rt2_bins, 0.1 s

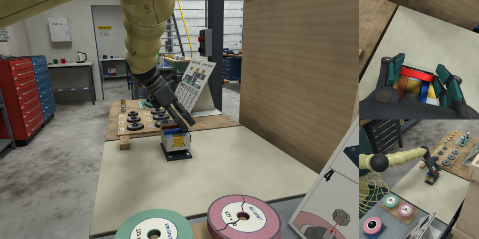R 847 -44 107, 52 -21 -83, -37 -93 0, 75. Camera 394 -668 357, 54 78 -30, 81 -58 -3

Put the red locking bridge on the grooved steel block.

0 128 128 128 128 128 128 45
